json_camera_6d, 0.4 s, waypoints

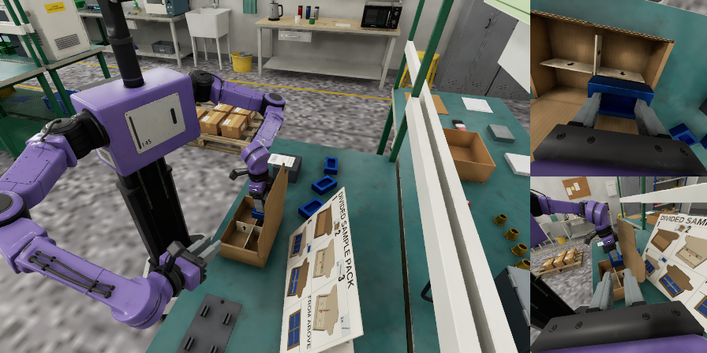R -133 169 687, 49 -33 81, 86 31 -40, 22. L -5 98 992, 12 79 60, 31 -61 73, 59. Base. Camera 820, 0 -77 -63
{"right": {"position": [-0.133, 0.169, 0.687], "rotation": [0.124, -0.890, -0.438, 0.863, 0.315, -0.396], "gripper": 0.022}, "left": {"position": [-0.005, 0.098, 0.992], "rotation": [-0.942, -0.097, 0.320, 0.311, -0.606, 0.732], "gripper": 0.059}, "base": [0.000, 0.000, 0.000]}

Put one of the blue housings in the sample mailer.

{"right": {"position": [-0.133, 0.169, 0.687], "rotation": [0.123, -0.891, -0.438, 0.863, 0.314, -0.396], "gripper": 0.022}, "left": {"position": [0.005, 0.105, 0.995], "rotation": [-0.942, -0.096, 0.321, 0.311, -0.605, 0.733], "gripper": 0.069}, "base": [0.000, 0.000, 0.000]}
